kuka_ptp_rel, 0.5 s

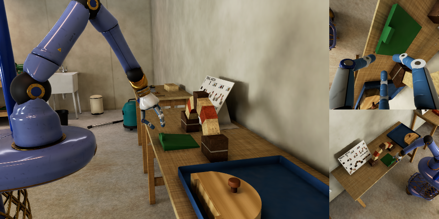R joints -31 32 5 115 -49 22 87, 490 239 125, 38 -2 -93, 92 -12 38, 46, tips 0 -31 146, 27 15 147, -27 15 147. Torso joints 584. Base. Camera 338 -801 453, 17 96 -24, 98 -18 -3

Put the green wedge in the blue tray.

PTP_REL {A1 -10.36, A2 6.26, A3 -5.47, A4 -4.51, A5 -6.97, A6 -1.55, A7 7.32}
GRIP(46.2)
